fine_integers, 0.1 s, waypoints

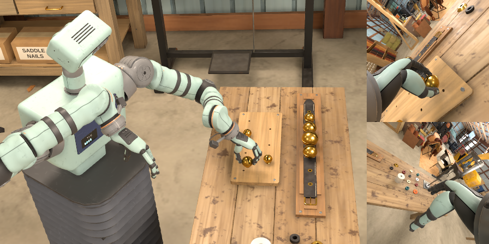R 437 -142 1178, 0 0 -100, 100 0 0, 81, tips 13 -10 103, 18 89 104, 3 90 105. L 465 296 861, 0 0 -100, -88 -47 0, 32, tips 13 -16 105, 18 -61 106, 4 -61 106. Base. Camera 1243 -840 2123, -53 58 -61, 79 61 -11
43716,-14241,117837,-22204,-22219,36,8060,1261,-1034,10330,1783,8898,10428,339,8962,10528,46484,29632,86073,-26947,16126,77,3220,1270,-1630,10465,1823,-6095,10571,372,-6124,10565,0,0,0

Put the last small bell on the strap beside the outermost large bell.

43748,-14159,117850,-22199,-22221,48,8060,1258,-1031,10331,1784,8896,10429,337,8961,10529,53434,33719,88073,-27007,16198,-6,1770,1355,-2823,10257,1773,-5369,10446,399,-5589,10436,61,-62,-6
